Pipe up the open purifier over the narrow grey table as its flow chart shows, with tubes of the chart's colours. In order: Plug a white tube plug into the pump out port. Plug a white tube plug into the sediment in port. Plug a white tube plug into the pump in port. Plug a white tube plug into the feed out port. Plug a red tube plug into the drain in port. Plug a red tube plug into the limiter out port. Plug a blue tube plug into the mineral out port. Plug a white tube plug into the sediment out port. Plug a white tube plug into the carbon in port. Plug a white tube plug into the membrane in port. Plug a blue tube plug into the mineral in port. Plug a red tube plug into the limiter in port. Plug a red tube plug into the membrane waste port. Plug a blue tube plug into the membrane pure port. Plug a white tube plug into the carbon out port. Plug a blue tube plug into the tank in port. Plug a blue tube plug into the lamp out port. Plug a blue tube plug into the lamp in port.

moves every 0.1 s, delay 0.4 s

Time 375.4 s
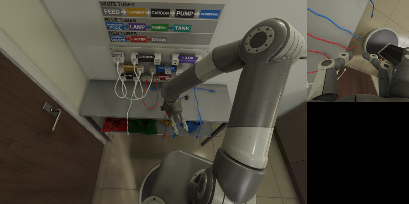C560 R525710348514599500535495406026t500474676i530625657m500523678r470625657e564559322 E522560

R504512477495517505500e520510500
R504513478496517506500
R504514479497517507500
R505516480497517508500
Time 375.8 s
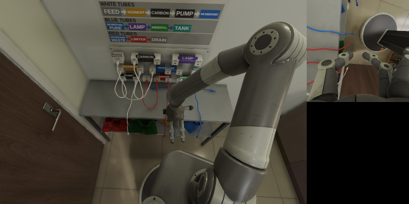C560 R526715336504599488506488401026t500474676i530625657m500523678r470625657e568562322 E522560

R506518482498516508500
R506520483500516509500
R506522485501516509500
R506524487502514509500
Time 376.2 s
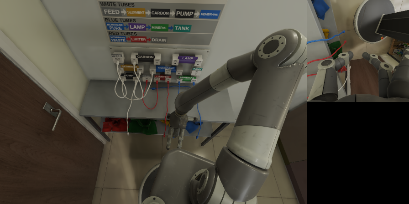C560 R527721327491598483481481404026t500474676i530625657m500523678r470625657e576566322 E522560

R506526490503513509500
R506530493504513510500e482523520
R509535499507512511500e503538516
R513541504509511512500e521553510
